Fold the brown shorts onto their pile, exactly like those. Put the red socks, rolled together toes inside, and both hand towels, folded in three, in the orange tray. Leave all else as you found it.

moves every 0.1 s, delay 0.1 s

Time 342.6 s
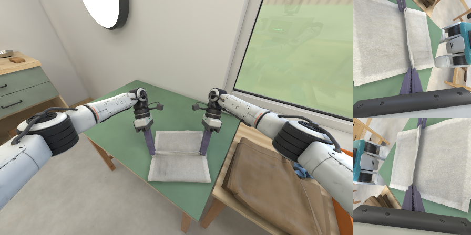C541 R526629333479584451500550586003e569561298 L469629334520585451500450413003e424556300 E500541

R499499502500500500507 L500499501500499499507
R499499502 L500499502
R499499503500500500505 L500499503500500500506
R499499504 L501498504
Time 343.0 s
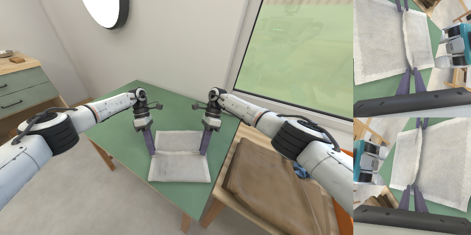C541 R526629334479585451500550586013e568561298 L469629334521585451500450413014e425556300 E500541

R500498504500500500505 L500498505501500500505
R500497505502500499500 L499497505502500500500
R500496507504500499506 L499496506504500500505
R500495509505500500500 L500495509505500500500
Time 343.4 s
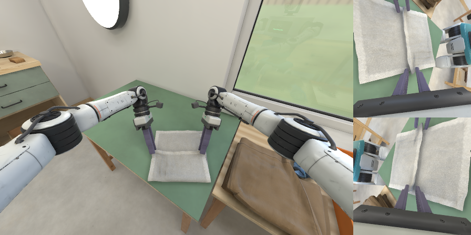C541 R525628336480586453501548587030e567559299 L469627336521586453500452412029e426555300 E500541

R500494510506500500504 L500494510505500500504
R501492512507500500500 L500493512507500501500
R502491513508500499500 L499491513508500502500
R501490514509499498500 L500489514509500502500
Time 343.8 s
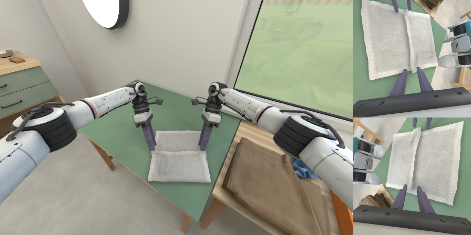C541 R526625341480590461501540592034e571557299 L469625341520590461500460408033e423552300 E500541

R502489515510499497504 L501488515510501502505
R502489517510499497500 L501489517510501502500
R502491517509499497500 L501491517510501502500
R502494517509499498500 L501494517509501503500
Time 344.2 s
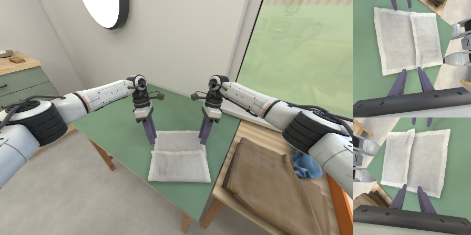C541 R526620347484595473501527596038e573554299 L469620347517595473500473404038e421548301 E500541

R502497517508500498500 L502498517508500503500
R502501517506500497500 L503501517506500502500
R501504517505499497503 L502504517505500502503
R501507518504499497500 L502506517504500503500
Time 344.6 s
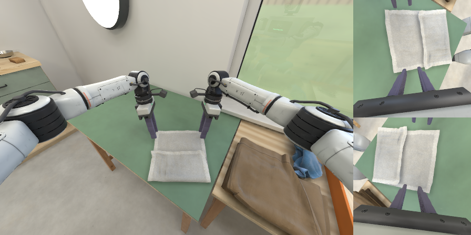C541 R527619355488598484501516599038e572552300 L470619355513598485500484401038e422546301 E500541

R501509517504500498500 L502509518504501503500
R502511518505500498500 L502512518504501503500
R502512517504500497500 L503513516504500503500
R500512514503500497500 L503512515504500502500
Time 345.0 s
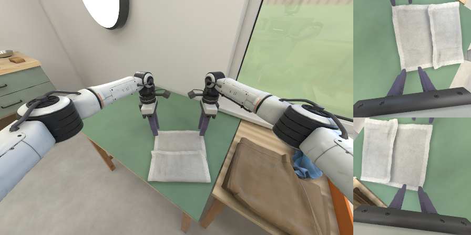C541 R528623362492599490501510600041e565552301 L471623362509599490500490400041e432547302 E500541

R501511512503500498500 L502511512503500501500
R501509509503500499500 L502509509502500501500
R500506505 L501506506502500501500
hold
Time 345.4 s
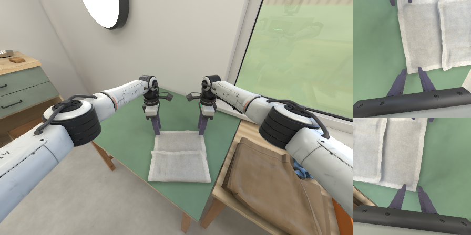C541 R528628368495600495501505600041e557552301 L472628368506600494500494400041e443550302 E500541

R500501501
hold
R500500500
R500500500 L500501500
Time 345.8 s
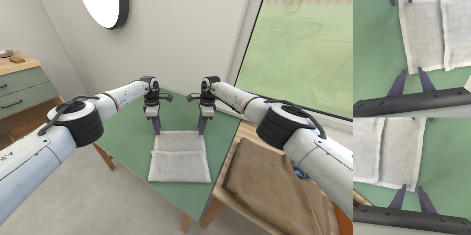C541 R528628368495600495501505600041e557552301 L472628368506600495500495400041e442550302 E500541

R500502500 L500503500
R500505500 L500505500500500501500
R500508499501499500500 L500507500
R500508499 L500508500
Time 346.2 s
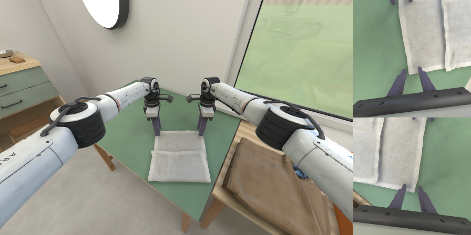C541 R528630368495600495501505600041e556553301 L472629368505600495500495400041e443550301 E500541

R500506500 L500507500
L500504500
R500501500
hold
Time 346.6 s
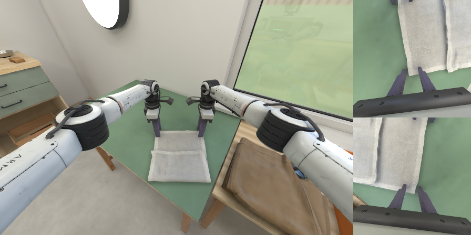C541 R528632368495600496500504600041e557554301 L472632368505600495500495400041e445552301 E500541

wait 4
R500501500 L500501500
R500502500 L500502500
R500503500 L500503500
R500504500 L500503500
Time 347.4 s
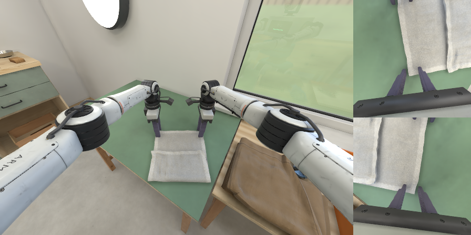C541 R528633368495600496500504600041e557555301 L472633368505600495500495400041e446552301 E500541

L500503500
R500503500 L500504500
hold
R500503500500500500496 L500504500500501500496
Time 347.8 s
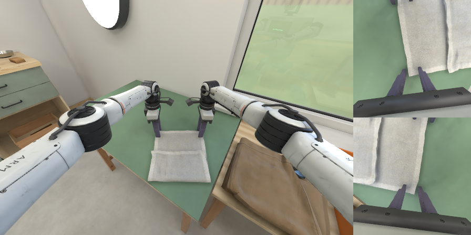C541 R528633368495600496500504600041e556555301 L472633369505600495500495400041e447552301 E500541

hold
R500504500500500500492 L500504500500500500492
R500504500 L500504499
R500503499500500500496 L500504499501500500496
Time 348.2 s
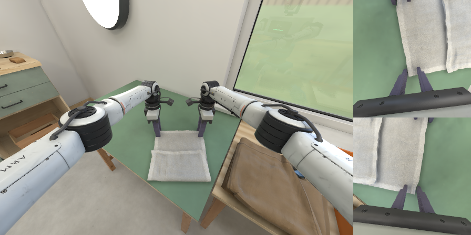C541 R528633368495600496500504600033e556555301 L472633368505600495500495400033e446552301 E500541

R500503498 L500504498
R500504498500500500496 L500504498500500500496
R500503498 L500504498
R500503498500500500496 L500504498500500500496
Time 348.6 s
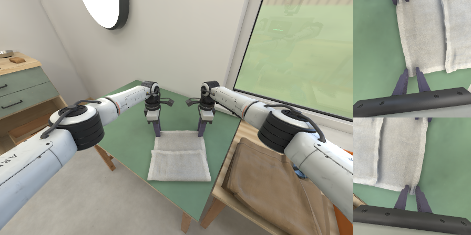C541 R528633367495600496500504600024e559555301 L472633367505600496500496400025e442552302 E500541

R500504497 L500504497
R500504497500500500497 L500504498500500500496
R500503497 L500504497
R500503498499500500496 L500505498500500500496
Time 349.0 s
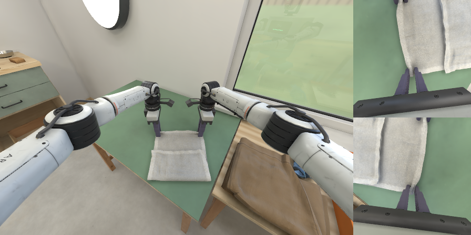C541 R528633367495600496500504600017e561555301 L472633367505600496499496400017e440552302 E500541

R500503497 L500505497
R500503497500500500493 L500505497499500500493
R501503497500500500493 L500504497499500500493
R501504498 L500505497
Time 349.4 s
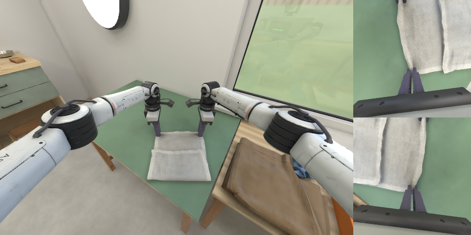C541 R528633366495600496500504600007e562556301 L472633366504600496500496400006e438552302 E500541

R500504496 L499505496
R500503495 L499505495
L500505496500500500490
hold
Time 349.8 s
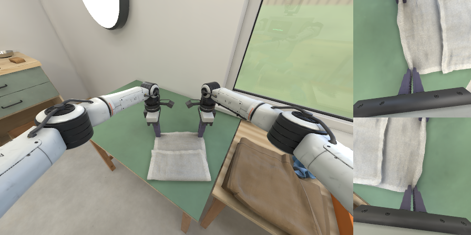C541 R528633364495600496500504600007e564556300 L472633365504600496500496400005e435552302 E500541

hold
hold
R501499498500500500500 L499500498
R501495497501500500500 L499495497501500499500
R501489497502501500500 L500489496502500499500
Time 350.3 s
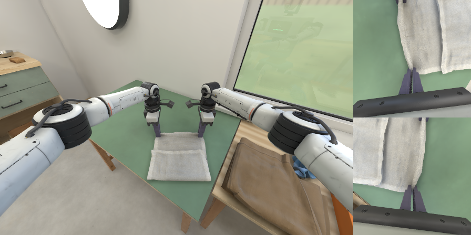C541 R528632364495600496500504600006e567556300 L472632364505600496500496400004e432551302 E500541

R499483496503501500500 L500484495503500499500
R500479493506500501500 L499479494505500499500
R500477490508500502500 L499477490507500498500
R500476487509500503500 L500477486509500498500
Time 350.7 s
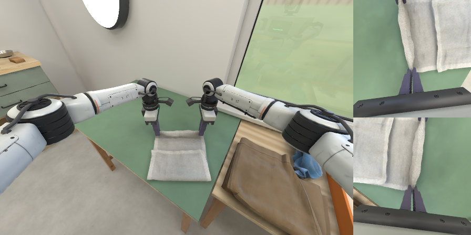C541 R528626362495600502500498600006e575554299 L472626362506600502500502400004e423547301 E500541

R500478484508500502500 L499479484509500498500
R500482482508499502500 L499482482508500498500
R499486480508499503500 L500485480508501497500
R499488476508499503500 L501487477509501497500
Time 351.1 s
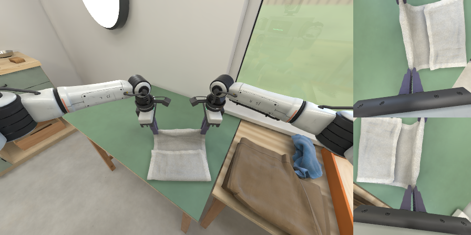C541 R528615354491598518500482598006e593551292 L471616354509598517500517401004e404540296 E500541

R499489474508499502500 L501488475509501498500
R499491473508499502500 L500491473508501498500
R499495474508499502500 L500494473508501497500
R499500475508499503500 L500499475508501497500
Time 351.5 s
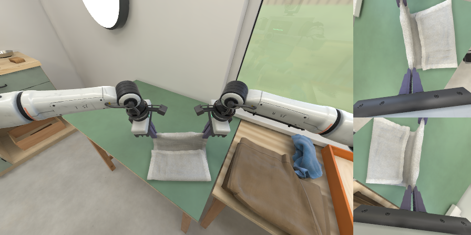C541 R528611344488595529500471596006e601551287 L471611344513595529500529404004e396539292 E500541

R500504475508499503500 L500504475508501498500
R500508475508499503500 L500509475508501497500
R499511476508499503500 L500512476509501497500
R499514478508498503500 L499513478509501497500
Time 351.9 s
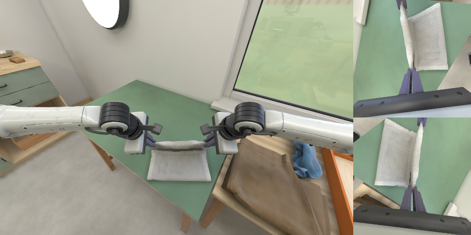C541 R528612333483590541500458591006e610554280 L471612333517590540500541409004e388541286 E500541

R500515480508498502500 L500514480508501498500
R500517481508499501500 L500517481508501499500
R499519483507500500500 L499519483508501500500e498517495
R499518486506500500500 L499518487507500500500e499515497
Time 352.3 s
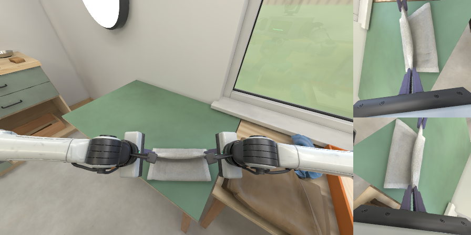C541 R528619324479583552500447585006e615559272 L471619324521583551500552415004e384548282 E500541

R500516489505500500500 L500516490506500500500
R500514493504500500500 L500514492505500500500
R500511495503500500500 L500510495
R500506497502500500500 L500506497502500500500
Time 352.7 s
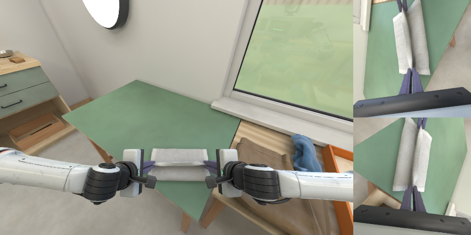C541 R527626318479578559500440580006e615566268 L471627318521578559500560420004e384556280 E500541

hold
R500500500 L500500500
hold
hold
hold
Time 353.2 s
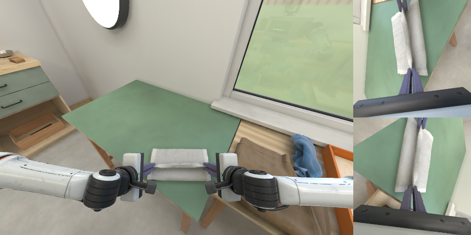C541 R527627318479577560500439579006e615567268 L471627318521577560500561421004e384556280 E500541

R500500501500500500503 L500499501500500500510
R500499501499500500504 L500499501499500500506
R500498501 L500499501
R500498501499500500509 L500498502499500500510
R500499501499500500500 L500497502
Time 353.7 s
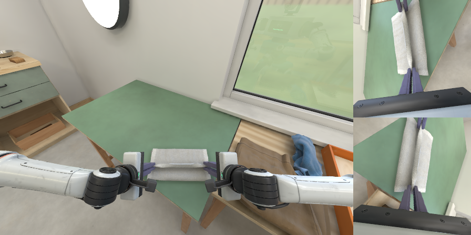C541 R527627318479578559500440580011e615566268 L471627318521578559500560420004e384556280 E500541

R500498502498500500504 L500498501499500501506
R500498501498500500500 L500498501498500501500
R500498501498500500506 L500498500497500500510
R500499499495501499500 L500499499495500501500
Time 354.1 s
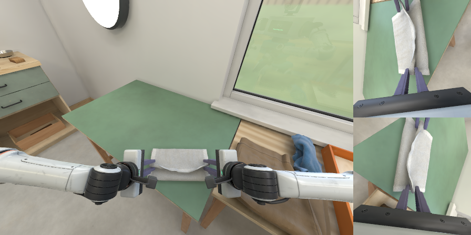C541 R527626319479580557500442581025e615565269 L471626319521580557500558418026e384554281 E500541

R499499498492501498507 L500499498493499502506
R499499496491501498500 L501499496491499502500
R500499494490501498507 L502499494490499501507
R499499493490501498500 L502499494490499502500
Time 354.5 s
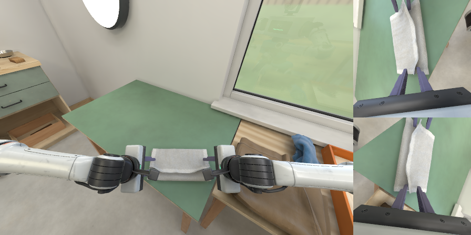C541 R527626318482585549500450587032e613563272 L471626318518585549500550413032e386551283 E500541

R498499493490501498505e493492511 L502500493490499502506
R498500493490501498500 L503500493490499502500
R497501493490501498506 L503500493490499503505
R496500493489501497500 L503500493489499503500
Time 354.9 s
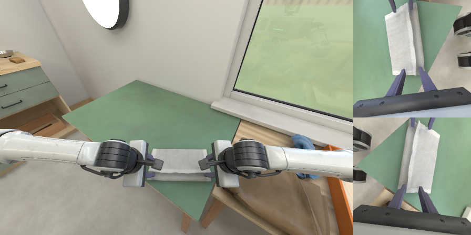C541 R526626314486593534500466594050e609561278 L473626314515593533500534406050e390548287 E500541

R496500492489500497504 L504500493489499503504
R496500493491500497500 L504500493491500503500
R497500495493501498500 L503500494492500502500
R498500496494501498500 L503500495494499501500e507495505
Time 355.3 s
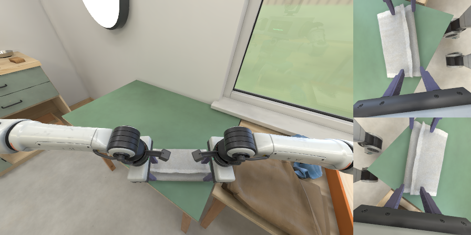C541 R525626311489597521500479598054e605560282 L474626312510597520499521402054e393547289 E500541

R498500496495500499500 L503500497496499501500
L502500498498500501500
L500500500499500500503
L499500500500500500500
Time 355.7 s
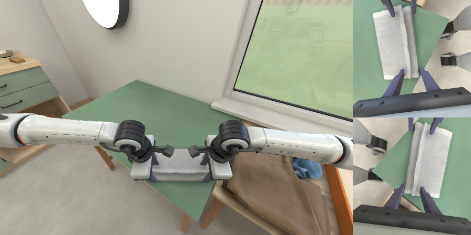C541 R524625310491599514500486599054e603560284 L475625310509599514500514401054e396545291 E500541

hold
hold
hold
R500500502499500499500 L500500502
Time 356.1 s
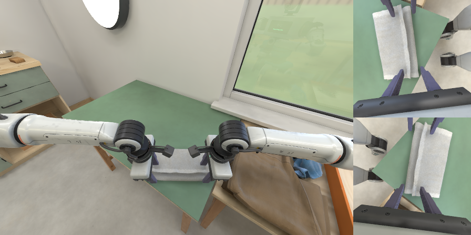C541 R524625310491599514500486599054e603560284 L475625310509599514500514401057e396545291 E500541

R500500505 L500500505499500500500
R500501507498501499500 L500501507498500501500
R500502507497501499500 L501502507497500501500
R500503507497500499500 L501503507497500501500
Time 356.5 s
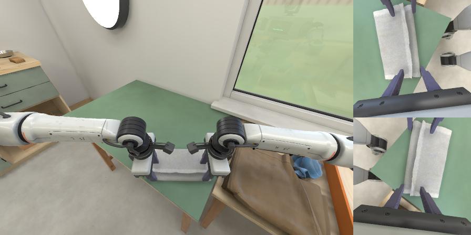C541 R524626312493599511501489599054e601559285 L475626313508599511500511401057e397545292 E500541

R501504506497500499500 L500505506497500500500
R501506504 L500507504498500500500
R500508502499500500500 L500508502499500500500
R500508501 L500507501
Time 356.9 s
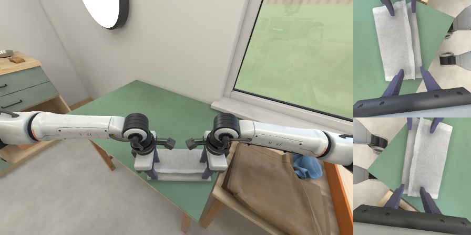C541 R524628314494599508501492600054e600560286 L475628314507599508500508400057e398546292 E500541

R500506501 L500506501
hold
R500501500 L500501500499500500497
hold
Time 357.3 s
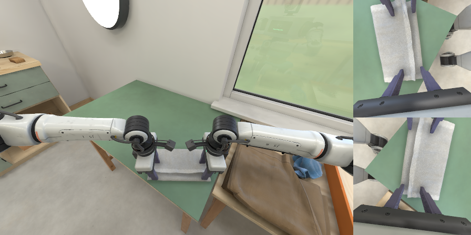C541 R524630315494600507501493600054e600561286 L475630315507599507500507400057e399548293 E500541

hold
L500500500500500500496
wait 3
R500501500 L500501500
R500502500 L500503500
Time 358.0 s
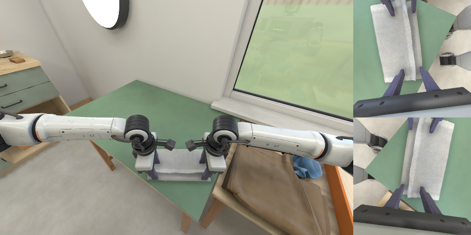C541 R524630315494600507501493600054e600561286 L475630315507600507500507400053e399548293 E500541

R500502500 L500504500500500500503
R500502500 L500503500
R499502500 L500502500
R499502500 L500503500
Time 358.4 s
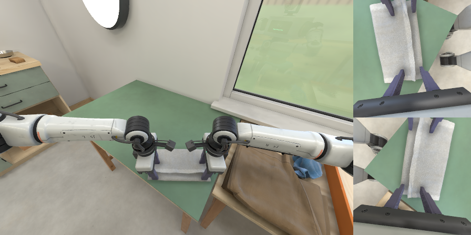C541 R524631315493600508501492600054e600561286 L475631315507599507500507400056e399548293 E500541

R500502500
R500503500 L500503500
R500503501499500500495 L500503500500500500490
L500504500500500500490
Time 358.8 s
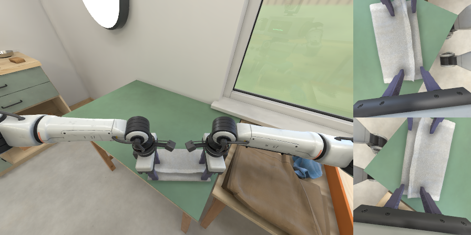C541 R524631315494600507501493600054e599562286 L475632315507599507500507400056e399548293 E500541

R500503500500500500495 L500504500500500500490
hold
hold
hold
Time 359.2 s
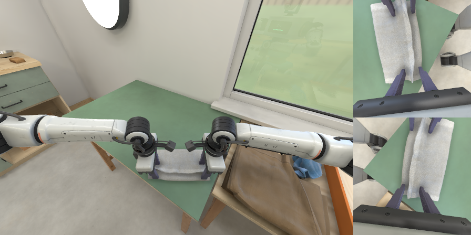C541 R524631315494600507501493600049e599562286 L475632315507599508500508400046e399548293 E500541

R500502500499500500495 L500504500499500500497
R500503501 L500504501
R500503503500500500495 L500503501499500500496
L500504502
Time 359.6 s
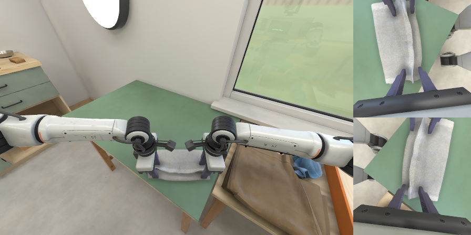C541 R524631315494600507501493600040e599562286 L475632316507599507500507400040e399549293 E500541

R501503503500500500496 L499504502500500500495
R501503504 L499503503
R500503504500500500495 L499504503499500500496
R500503504 L499504504
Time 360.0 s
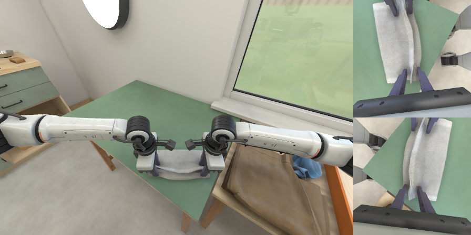C541 R524631317493600507501493600031e599562286 L475632317507599507500507400031e399549293 E500541

R501503503499500500496 L499503503500500500495
R501503504 L499503503
R501503503500500500495 L499504503499500500496
R500503503 L499504504
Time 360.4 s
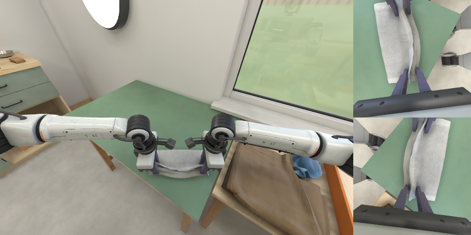C541 R524631318493600507501493600023e599561287 L475632318508599507500507400023e400549293 E500541

R500504503500500500494 L499504503500500501495
R501503504 L499504504
R501504503499500500494 L499504503499500500494
R501504503 L499504504
